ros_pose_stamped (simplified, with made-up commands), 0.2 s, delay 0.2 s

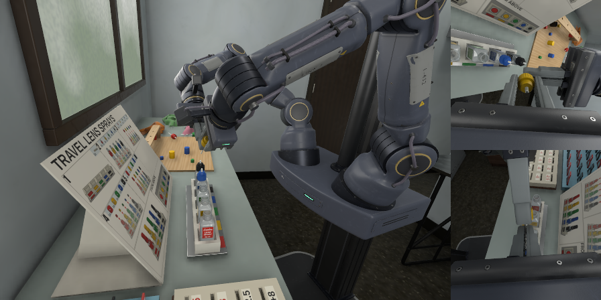R 503 -27 199, 0 73 -68, 100 0 0, 2. L 502 2 219, 0 -72 -70, 0 -70 72, 26. Base. Camera 678 508 410, -38 -85 -37, -92 39 6
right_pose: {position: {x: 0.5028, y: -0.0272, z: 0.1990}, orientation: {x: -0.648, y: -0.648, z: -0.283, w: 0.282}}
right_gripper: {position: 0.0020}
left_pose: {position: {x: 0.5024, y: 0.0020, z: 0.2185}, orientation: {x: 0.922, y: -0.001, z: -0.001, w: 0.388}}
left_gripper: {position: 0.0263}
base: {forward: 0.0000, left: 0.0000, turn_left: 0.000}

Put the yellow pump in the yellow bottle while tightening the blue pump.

right_pose: {position: {x: 0.5022, y: -0.0266, z: 0.1991}, orientation: {x: -0.648, y: -0.648, z: -0.284, w: 0.282}}
right_gripper: {position: 0.0189}
left_pose: {position: {x: 0.5024, y: 0.0018, z: 0.2186}, orientation: {x: 0.921, y: 0.000, z: 0.000, w: 0.389}}
left_gripper: {position: 0.0160}
base: {forward: 0.0002, left: -0.0001, turn_left: 0.000}
